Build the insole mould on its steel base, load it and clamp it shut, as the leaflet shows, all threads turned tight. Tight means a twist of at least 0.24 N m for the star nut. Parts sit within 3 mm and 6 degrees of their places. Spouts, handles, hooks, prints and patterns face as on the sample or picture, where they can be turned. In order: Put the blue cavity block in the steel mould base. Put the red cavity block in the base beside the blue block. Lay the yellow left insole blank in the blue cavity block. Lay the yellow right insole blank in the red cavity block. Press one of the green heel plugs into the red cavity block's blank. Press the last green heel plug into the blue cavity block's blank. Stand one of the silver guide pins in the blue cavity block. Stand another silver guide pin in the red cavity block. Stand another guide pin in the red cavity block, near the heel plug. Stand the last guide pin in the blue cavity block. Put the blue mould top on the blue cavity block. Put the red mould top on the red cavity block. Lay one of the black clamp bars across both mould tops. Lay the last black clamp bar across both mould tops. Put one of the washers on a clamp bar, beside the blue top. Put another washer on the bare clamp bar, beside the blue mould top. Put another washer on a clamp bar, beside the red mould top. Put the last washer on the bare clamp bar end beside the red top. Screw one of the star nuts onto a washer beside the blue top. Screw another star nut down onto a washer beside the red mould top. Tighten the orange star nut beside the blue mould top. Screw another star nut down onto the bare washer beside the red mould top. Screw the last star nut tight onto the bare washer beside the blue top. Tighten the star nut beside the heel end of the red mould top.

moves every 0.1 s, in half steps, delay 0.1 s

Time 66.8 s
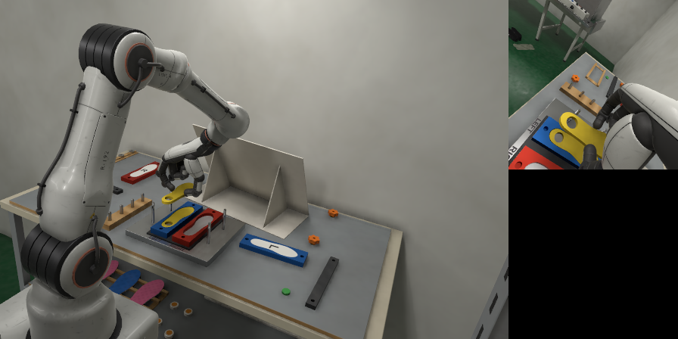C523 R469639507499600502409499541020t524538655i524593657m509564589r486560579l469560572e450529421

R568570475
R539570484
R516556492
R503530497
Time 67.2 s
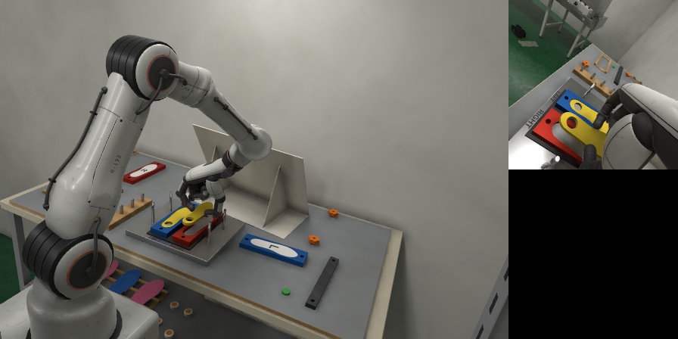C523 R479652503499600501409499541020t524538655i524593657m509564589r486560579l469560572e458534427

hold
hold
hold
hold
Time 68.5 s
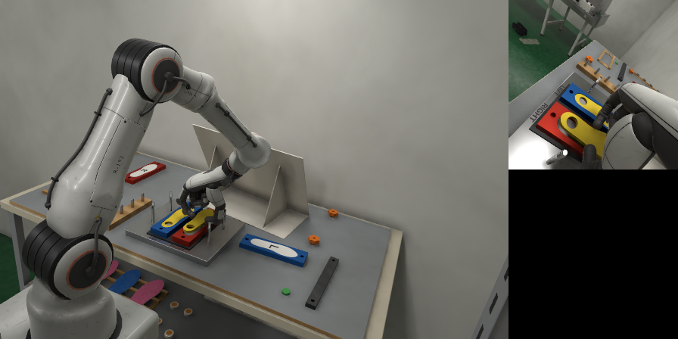C523 R479655503500600501409500541020t524538655i524593657m509564589r486560579l469560572e458534427

R500508498500500498500
R500508498
R500510498
R499508498
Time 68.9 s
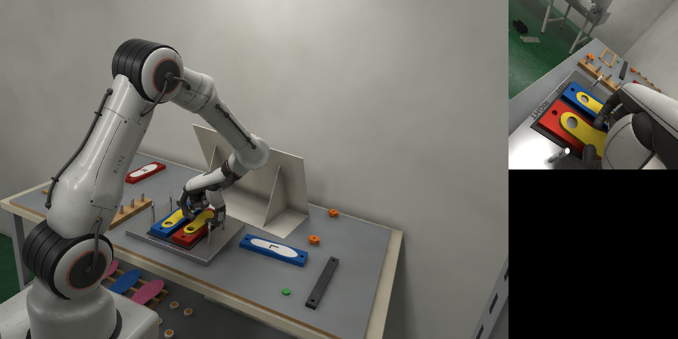C523 R479657503502600501409501541019t524538655i524593657m509564589r486560579l469560572e458534427

R500504498
R500498498
hold
hold
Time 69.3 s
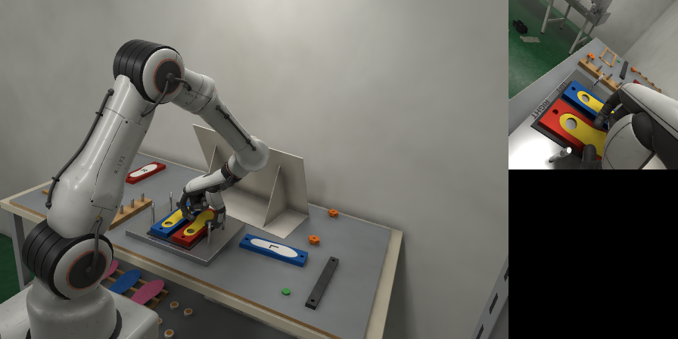C523 R479657503501600501409501541019t524538655i524593657m509564589r486560579l469560572e458534428

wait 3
Rt500505499i501495498
Rt500501500i500499500
Rt500499500i500501500
Rt500498500i500502500
hold
Rt500499500
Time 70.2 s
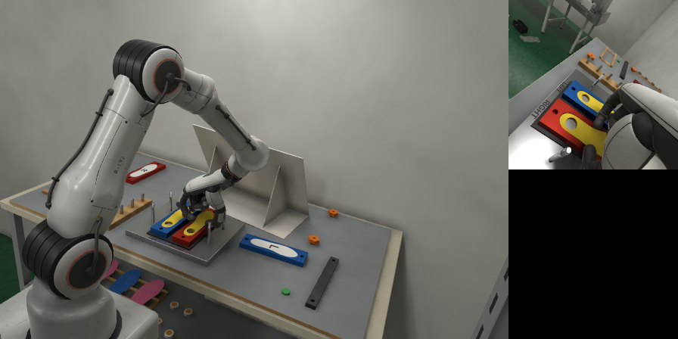C523 R479657503502600501409501541021t524537655i524594656m509564589r486560579l469560572e458534427

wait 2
Ri499501500
hold
R499492498
R499476498
R506458491500502500500i500501500m500499505r500498503l500499502
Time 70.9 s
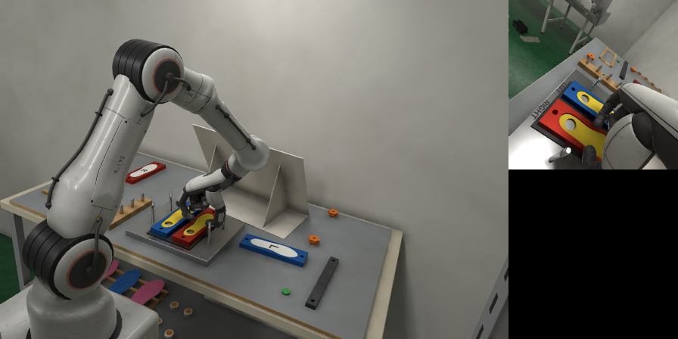C523 R479654503502600501409501541022t524537655i524596656m509564589r486560579l469560572e457534427

R526442477500508500500m500499508r500497509l501497508
R546438460500514500500t500501500m500499508r500500507l501498505
R565454443500522500500m500500508r500499504l501498508
R578476432498526501500i500499500m500499507r500500503l501499506
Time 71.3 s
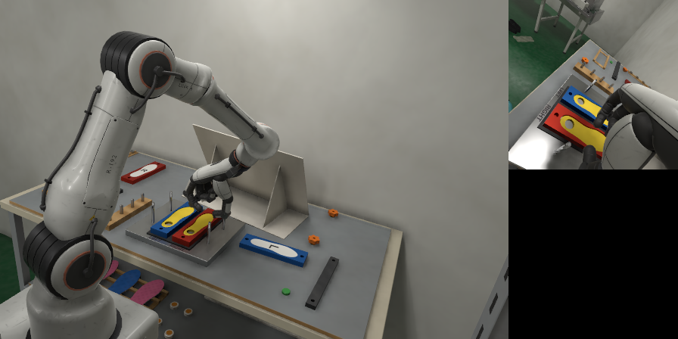C523 R490643493502600502415501552021t524537655i524596656m509563600r486558587l469556580e455530418

R583490427498528501500m500499506
R585496426498528501500m500499504r500500503
R583498425498528500500r500500503
R583500427498528500500r500500503l500500501
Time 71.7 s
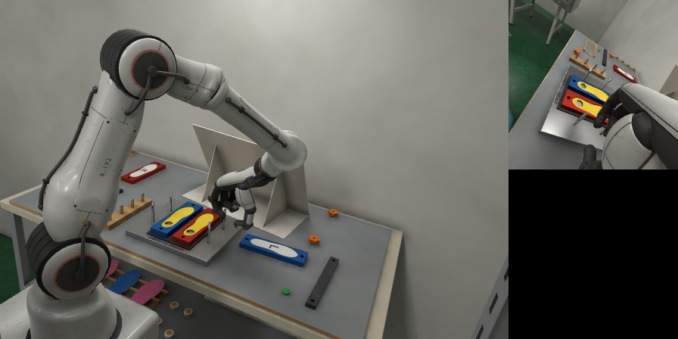C523 R506642480501600501426499567020t524537655i524596656m509562605r486558591l470556584e458529411

R583500425498530500500r500500503
R585502428498528500500r500499502
R585504428498528500500
R581510429498528500500
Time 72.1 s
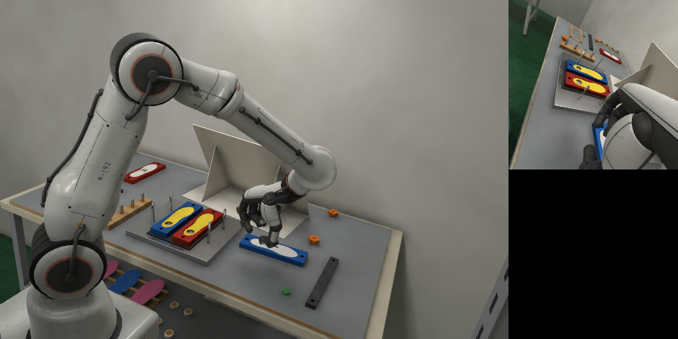C523 R526643462500600501444499583020t524538655i524596656m509562605r486557594l470556585e464530406

R578520430497528497500
R575538435497528497500
R562564447499526498500
R542578463499520498500
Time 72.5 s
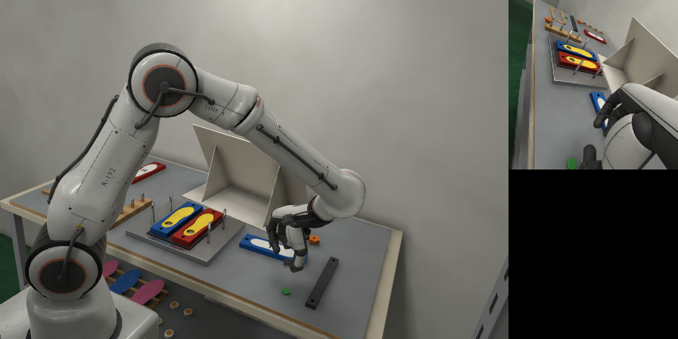C523 R541653449499600501462499592020t524538655i524596656m509562605r486557594l470556585e472533402

R519574480499510498500
R506556493499504498500
R498528500
hold
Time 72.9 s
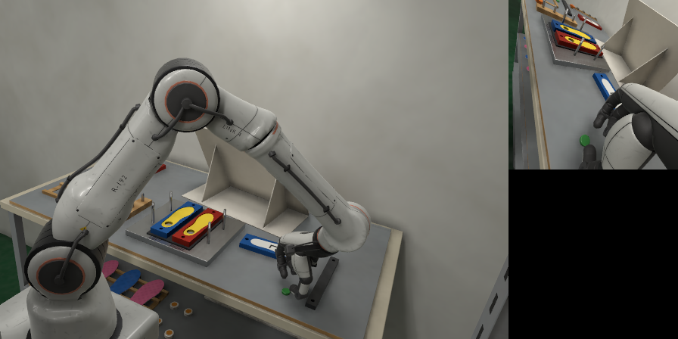C523 R543663447499600500465500594020t524538655i524596656m509562605r486557594l470556585e479537403

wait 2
R498500500
hold
R498500500
hold
